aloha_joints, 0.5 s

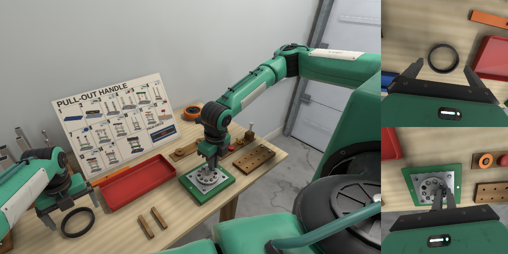R joints 82 17 -103 107 78 -78 89, 464 17 60, 0 0 -100, 6 -100 0, 11. L joints 80 62 -98 89 85 -72 26, 595 445 47, 0 -1 -100, -4 -100 1, 106. Torso joints 608. Base. Camera 103 403 598, 64 -51 -58, -64 -77 -2
[1.392, 1.087, -1.711, 1.560, 1.492, -1.263, 0.448, 0.96, 1.437, 0.290, -1.797, 1.868, 1.358, -1.361, 1.556, 0.10, 0.608, 0.000, 0.000, 0.000]

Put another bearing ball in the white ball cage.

[1.392, 1.087, -1.711, 1.560, 1.493, -1.263, 0.447, 0.96, 1.426, 0.290, -1.804, 1.862, 1.344, -1.353, 1.554, 0.00, 0.608, 0.000, 0.000, 0.000]
